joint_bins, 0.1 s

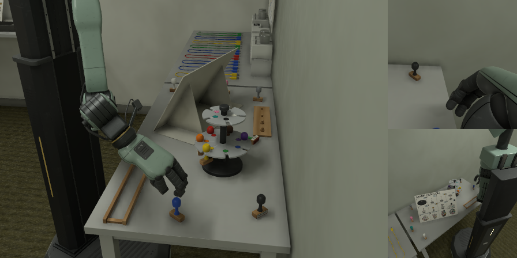R joints 44 11 107 35 -94 -19, 527 -220 130, 4 35 -94, 99 -14 -1, 54, tips 19 20 149, 31 93 150, 8 93 150, -13 48 80. Torso joints 688. Base. Camera 1007 -879 728, -46 75 -47, 86 52 0

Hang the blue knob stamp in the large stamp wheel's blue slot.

128 128 125 128 131 126 120 128 128 128 128 128 128 128 128 128 128 128 128 128 128 128 128
